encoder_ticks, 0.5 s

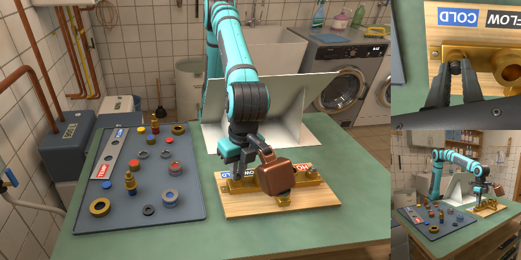R joints 4 9 95 0 76 -21, 743 -53 908, 0 0 -100, -29 96 0, 15. Base. Camera 1201 -222 1392, -81 10 -58, 12 99 0
2099,2151,3124,2049,2915,1808,15,0,0,2048

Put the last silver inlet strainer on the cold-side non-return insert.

2098,2151,3123,2049,2916,1809,25,0,0,2048
